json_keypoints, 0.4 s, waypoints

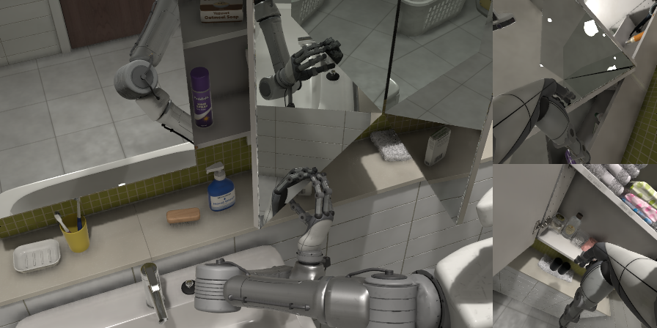R 575 -239 1403, 0 0 -100, 100 0 0, 104, tips 9 -10 133, 25 112 135, 7 113 135, -11 113 131. L 576 231 1155, 93 12 36, 25 52 -82, 104, tips 9 10 133, 25 -112 135, 7 -112 136, -13 -112 132. Camera -566 645 2489, 68 -16 -71, -25 -97 -3
{"right": {"points": [574.8, -238.9, 1523.4, 512.8, -238.9, 1403.4, 636.5, -238.9, 1403.3], "thumb": [8.8, -9.9, 133.1], "index": [24.9, 112.2, 134.9], "middle": [6.5, 112.7, 135.4], "ring": [-11.4, 113.1, 131.4]}, "left": {"points": [465.2, 216.8, 1112.0, 591.8, 263.0, 1104.4, 560.9, 199.0, 1205.6], "thumb": [8.8, 10.0, 133.0], "index": [25.3, -112.1, 135.0], "middle": [6.6, -112.3, 135.6], "ring": [-12.7, -111.7, 131.5]}}

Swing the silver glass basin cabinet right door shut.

{"right": {"points": [575.3, -238.0, 1523.3, 513.4, -238.0, 1403.4, 637.1, -238.0, 1403.3]}, "left": {"points": [522.4, 249.6, 1111.3, 648.7, 296.4, 1102.5, 618.7, 233.1, 1204.4], "thumb": [8.4, 10.1, 133.2], "index": [25.3, -112.9, 134.7], "middle": [6.6, -112.4, 135.6], "ring": [-11.5, -112.2, 131.8]}}
